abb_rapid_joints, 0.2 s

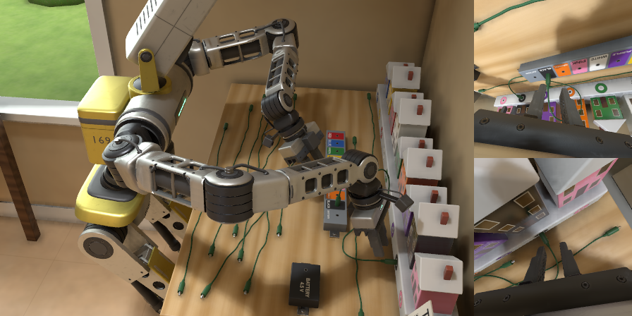R joints 107 36 -113 79 -92 70 -118, 595 -238 86, 33 -11 -94, -32 -95 0, 25. L joints 102 19 -100 113 -120 72 69, 463 -26 102, 58 -21 -79, 49 86 14, 25. Torso joints 301. Base. Camera 417 -1077 951, -12 78 -61, 99 14 -2
T_ROB_R: MoveAbsJ [107.4,35.7,-113.1,79.2,-92.0,70.1,-117.6], vmax, fine, tool0;
T_ROB_R: g_MoveTo 25.0;
T_ROB_L: MoveAbsJ [101.9,19.2,-99.6,112.6,-119.6,71.6,68.7], vmax, fine, tool0;
T_ROB_L: g_MoveTo 25.0;
Set_torso [301.4];
Set_base [0.0,0.0,0.0];

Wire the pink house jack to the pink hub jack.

T_ROB_R: MoveAbsJ [109.7,36.4,-114.1,80.5,-92.1,75.7,-104.3], vmax, fine, tool0;
T_ROB_L: MoveAbsJ [105.8,21.8,-98.5,108.7,-104.3,74.4,49.4], vmax, fine, tool0;
Set_base [0.1,0.0,0.0];
